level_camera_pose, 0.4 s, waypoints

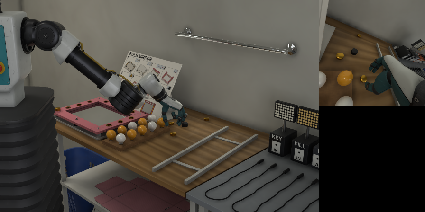R 56 716 1788, 0 100 0, 97 0 23, 38, tips 15 20 124, 24 73 126, 6 73 125, -10 41 66, -21 39 59. Base. Camera 779, 0 34 94, 100 1 0
R514679697500600500597500523038t500500500i500500500m500500500r500500500l500500500 B500500500

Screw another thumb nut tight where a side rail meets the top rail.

R514691697500600500597500523038t499500500m500501500l499500500
